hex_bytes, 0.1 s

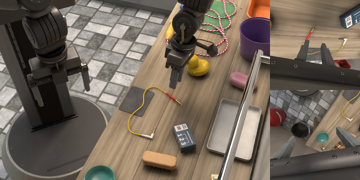R -212 690 626, 0 100 0, 92 0 38, 110. L 85 829 787, -14 98 -15, -46 -20 -87, 32. Camera 921, -3 74 67, 100 5 0

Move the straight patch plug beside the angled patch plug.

8008008008008008000007ED7F88668A280E921B5A
